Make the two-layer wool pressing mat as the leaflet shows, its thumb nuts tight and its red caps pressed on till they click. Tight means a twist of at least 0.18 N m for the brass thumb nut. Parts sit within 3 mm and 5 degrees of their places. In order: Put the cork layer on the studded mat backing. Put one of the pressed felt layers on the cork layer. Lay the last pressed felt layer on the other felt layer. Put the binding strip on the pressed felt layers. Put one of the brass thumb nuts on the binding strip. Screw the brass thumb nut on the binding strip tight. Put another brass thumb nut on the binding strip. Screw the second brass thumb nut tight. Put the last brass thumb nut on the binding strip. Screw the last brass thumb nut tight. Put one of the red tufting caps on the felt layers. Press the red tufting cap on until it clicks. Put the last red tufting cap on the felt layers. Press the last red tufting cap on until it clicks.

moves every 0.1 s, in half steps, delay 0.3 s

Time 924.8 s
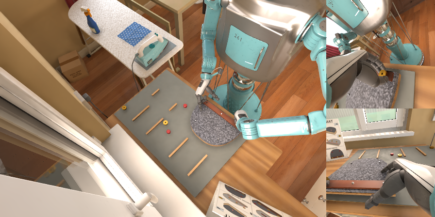C561 R535746386538570440414504450068t515488623i515599625m506544575e545724500 L568742353499600499492499400018t516470624i524437624m506436625e625662326

Ri497491501 L497502499499608498500
L498502501499610498500
L498502501499610498500e448484521
L498502501499608498500t499485495i498507498m500507497
L498500501499590498500t499493498i499503499m500503499
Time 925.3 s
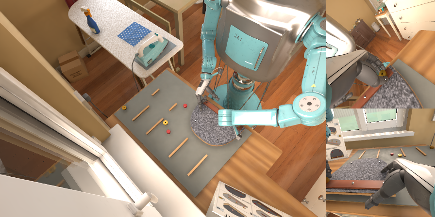C561 R535746386538570440414504450068t515488623i515599625m506544575e545724500 L568743353499600500413499450018t516470624i524437624m506436625e604662331

L498500501500562500500t500501500i501500500m500499500
L498502501500522500500i501499500
L500502500500484500500t500501500i500498500m500498500
Ri498491502 L499502498500444500500t500502500i500498500m500498500e509506496
L501500497500412500500t500504500i500496500m500496500
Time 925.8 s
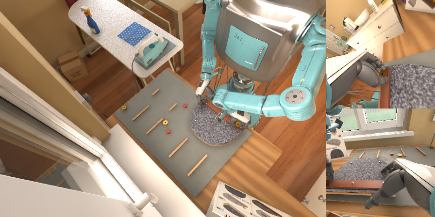C561 R535746386538570440414504450068t515488623i515599625m506544575e545724500 L568743353500600500405500531020t516471624i524437625m506435625e596658334

L502500499500394500500t500506500i500495500m500496500
L502500499500390500500t500504500e548516481
Ri497492501 L501500497501390502500
Ri497493501 L502500499501390502500i499498500e568506476
L502502499500390500500t499500500m500499500
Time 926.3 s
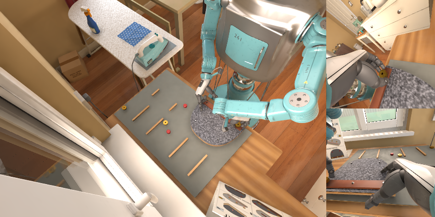C561 R535746387538570440414504450068t515488623i516598626m506544575e545724500 L568743354500600500403500477030t516476624i525432625m506430625e600661333

Ri497494500 L502502499500390500500
L503500501501390502500e596496483
Ri497495500 L503500501501390502500
L501500502499390503500i500500501
Ri497494501 L501502502499390503500e592484500
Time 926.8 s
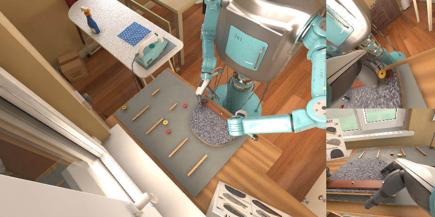C561 R535746387539570440414504450068t515488623i516598626m506544575e545724500 L568743353501600499468499405034t515478624i524429625m506428625e619663327

Ri497493501 L501500502501402502500
Ri497492501 L499500503501422502500
L499500503499434503500
Ri497491501 L501500502499438503500
L500500504501440502500e539512509
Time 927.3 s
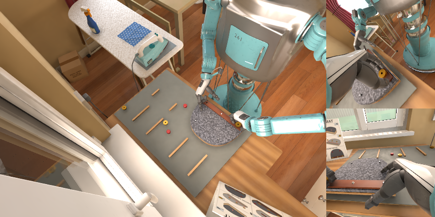C561 R535746387539570440414504450068t515488623i516599625m506544575e545724500 L568743353501600499561499421034t515478624i524428626m506428625e642660326

L498500505503440501500e544538515
Ri496492501 L500500500500438500500e544548520
L499500498500432500500e537554523
L499500498498420501500
L497500499498408501500
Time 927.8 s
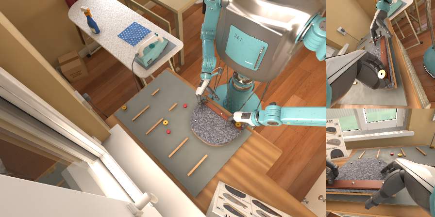C561 R535746387539570440414504450068t515488623i516598625m506544575e545724500 L568743354501600500594499466034t515478624i524428626m506428625e651661328

L495498498499398503500
L495500498499392503500
L496500500498388501500e425576514
L498500501498394501500
L498500501497418499500e423550515
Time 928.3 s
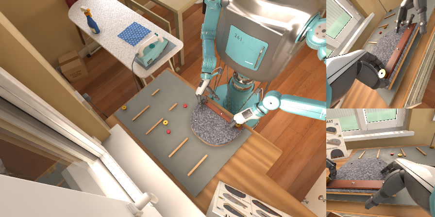C561 R535746387539570440414504450067t515488623i515597626m506544575e545724500 L568743354501600500592499540034t515478624i524428626m506428625e654675332

L500502500497448499500
L500502500499476498500
L500502500499492498500
hold
hold
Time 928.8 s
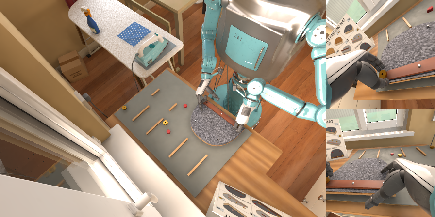C561 R535746387539570440414504450067t515488623i515597626m506544575e545724500 L568742354499600500535501594034t515478624i524428626m506428625e638690336

hold
hold
L498502501
hold
Ri497493501
hold
